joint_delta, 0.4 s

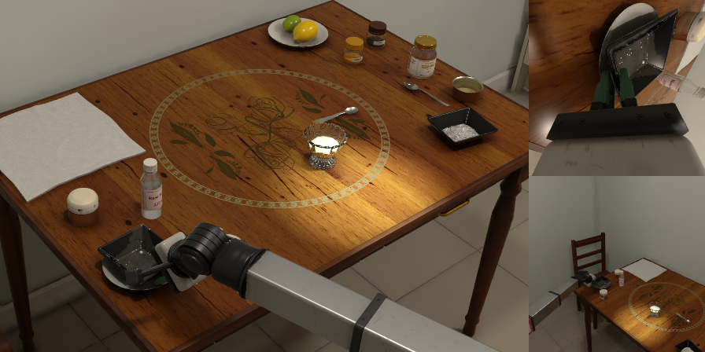R joints -64 91 216 183 -11 -52 107, 431 935 44, 41 49 -76, 49 59 65, 13. Camera -750 695 1208, 79 4 -61, 9 -99 6

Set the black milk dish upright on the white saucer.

R500502499499500499500505
